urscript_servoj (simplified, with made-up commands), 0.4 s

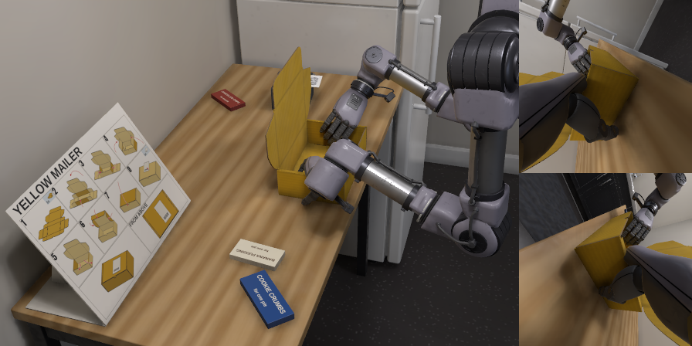R joints 12 -4 98 43 -94 -111, 508 -106 871, 49 21 -84, -35 94 3, 8, tips 14 43 124, 22 66 123, 5 65 127, -12 64 121, -32 65 109. L joints -10 -3 119 40 -72 -92, 438 138 873, 57 -7 -82, -14 97 -18, 47, tips 15 -17 125, 24 -85 126, 5 -73 125, -13 -73 122, -34 -73 109. Torso joints 591. Base. Camera -237 1206 1809, 50 -65 -57, -82 -57 -7
right: servoj([0.2171, -0.0738, 1.7072, 0.7530, -1.6335, -1.9390])
right: rq_move(234)
right: set_thumb([0.014, 0.043, 0.124])
right: set_index([0.022, 0.066, 0.123])
right: set_middle([0.005, 0.065, 0.127])
right: set_ring([-0.012, 0.064, 0.121])
right: set_little([-0.032, 0.065, 0.109])
left: servoj([-0.1761, -0.0560, 2.0824, 0.7029, -1.2552, -1.5975])
left: rq_move(131)
left: set_thumb([0.015, -0.017, 0.125])
left: set_index([0.024, -0.085, 0.126])
left: set_middle([0.005, -0.073, 0.125])
left: set_ring([-0.013, -0.073, 0.122])
left: set_little([-0.034, -0.073, 0.109])
set_torso([0.591])
set_base([0.000, 0.000, 0.0000])

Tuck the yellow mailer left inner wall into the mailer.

right: servoj([0.2054, -0.0755, 1.7333, 0.7582, -1.6304, -1.9457])
right: rq_move(175)
right: set_thumb([0.015, 0.025, 0.124])
right: set_index([0.023, 0.079, 0.125])
right: set_middle([0.005, 0.073, 0.126])
right: set_ring([-0.013, 0.075, 0.122])
right: set_little([-0.034, 0.075, 0.109])
left: servoj([-0.1310, -0.1251, 2.2450, 0.5698, -1.5221, -1.4114])
left: rq_move(148)
left: set_thumb([0.015, -0.021, 0.124])
left: set_index([0.024, -0.078, 0.126])
left: set_little([-0.034, -0.074, 0.109])
set_base([0.000, 0.000, -0.0002])
